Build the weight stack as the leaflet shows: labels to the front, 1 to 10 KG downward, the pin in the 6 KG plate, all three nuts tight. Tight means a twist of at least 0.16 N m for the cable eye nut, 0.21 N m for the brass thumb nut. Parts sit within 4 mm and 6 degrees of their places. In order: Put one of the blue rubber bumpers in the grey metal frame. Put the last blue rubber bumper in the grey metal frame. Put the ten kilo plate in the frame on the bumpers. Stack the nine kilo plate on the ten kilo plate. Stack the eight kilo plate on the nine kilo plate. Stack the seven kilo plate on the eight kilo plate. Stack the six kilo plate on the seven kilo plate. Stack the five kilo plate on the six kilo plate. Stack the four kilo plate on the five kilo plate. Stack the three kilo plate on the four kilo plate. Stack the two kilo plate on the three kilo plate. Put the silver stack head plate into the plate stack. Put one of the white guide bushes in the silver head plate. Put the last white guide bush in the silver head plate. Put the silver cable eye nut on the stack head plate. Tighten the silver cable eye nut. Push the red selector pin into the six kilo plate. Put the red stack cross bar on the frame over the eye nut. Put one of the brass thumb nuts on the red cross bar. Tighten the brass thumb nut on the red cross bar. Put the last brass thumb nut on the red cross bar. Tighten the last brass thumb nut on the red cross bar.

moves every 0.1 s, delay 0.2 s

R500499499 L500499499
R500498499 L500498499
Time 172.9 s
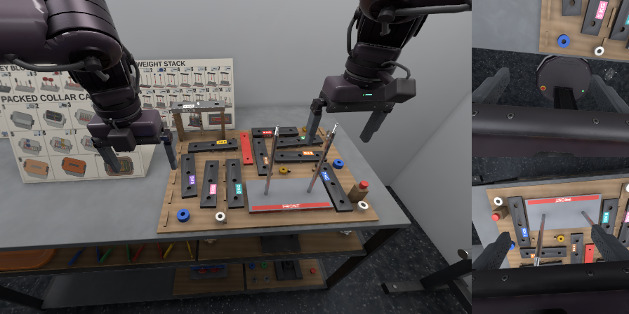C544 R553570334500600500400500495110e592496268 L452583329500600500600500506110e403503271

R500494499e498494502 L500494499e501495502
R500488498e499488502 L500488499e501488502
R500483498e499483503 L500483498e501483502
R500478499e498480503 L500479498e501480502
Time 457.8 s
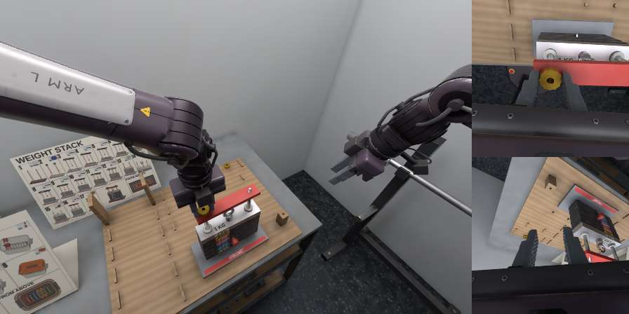C544 R565605340465592520455503411034e625554263 L479617322500600500592500539040e428502285

L499500499500476500500
L500499499501454500500
L499499499501445500500
L499500498500444500500
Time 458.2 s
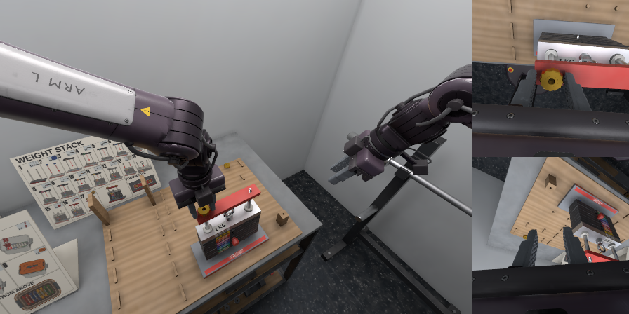C544 R565605340466592520455503411034e625554263 L479617322500600500579500562037e426505286

L499500499500444500500
L499499499500443500500
L499499499500443500500
L499500499500444500500e495511506
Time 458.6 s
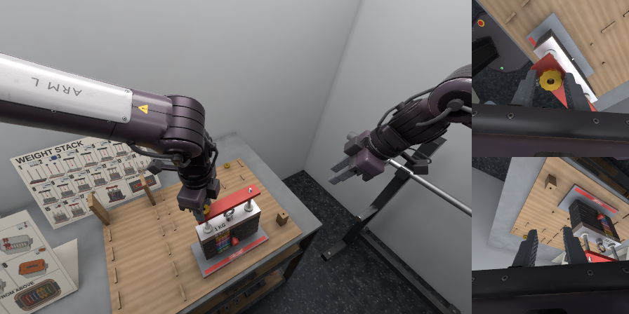C544 R565605340466592520455503411034e625554263 L480617322500600500504500600037e421511290

L499500498500444500500
L500499498500444500500
L499499499501444500500
L499500499501444500500e496511505
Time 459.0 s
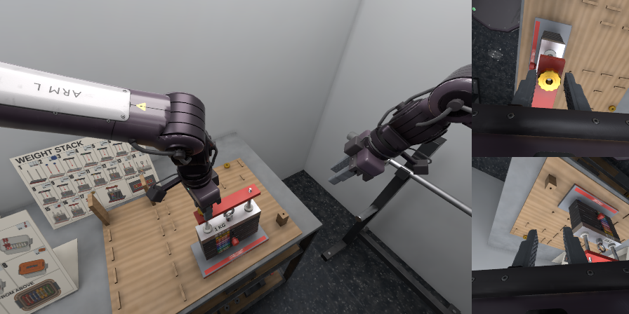C544 R565605340465592520455503411034e625554263 L480617322500600499426500567037e417516292

L499500498500444500500
L499499498500444500500
L499499499500444500500e497511505
L499500499500444500500e500506503
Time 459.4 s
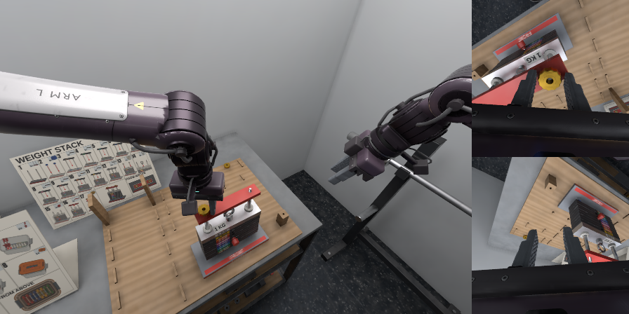C544 R565605340466592520455503411034e625554263 L480617322500600500400500497037e416520294

L499500499500443500500e502500501
L499500498500444500500
L500499498500444500500e502500501
L499499499500444500500e503498500
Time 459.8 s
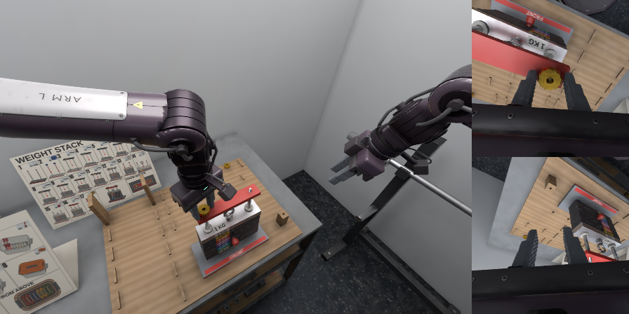C544 R565605340466592520455503411034e625554263 L480617322500600500438500421037e414523295

L499499499500444500500e502503502
L499500498500447500500e502499501
L498500499500468500500
L499499499500489500500
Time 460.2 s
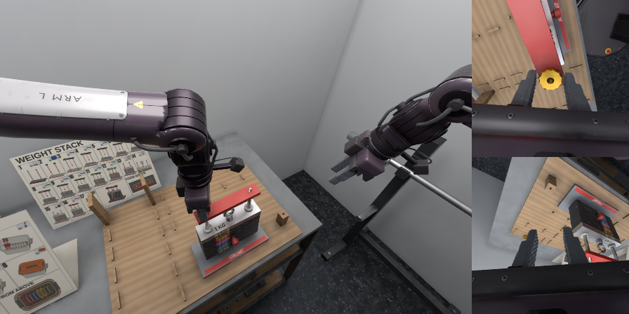C544 R565605340465592520455503411034e625554263 L480617322500600500530500405037e415523295

hold
hold
L499500498500477500500e499503501
L499500498500456500463e502499500
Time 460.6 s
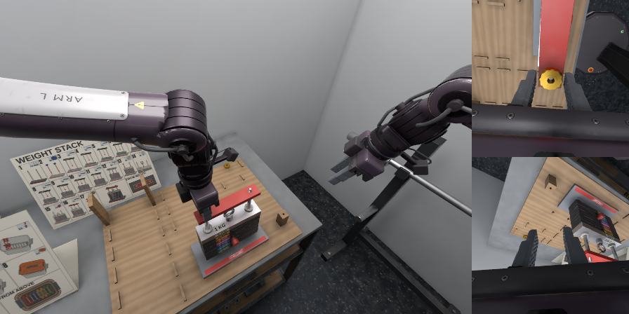C544 R565605340466592520455503411034e625554263 L480617322500600500548500412037e415523295

L499499499500469500500
L499499499501490500500e502498500
hold
L498500499500500500500
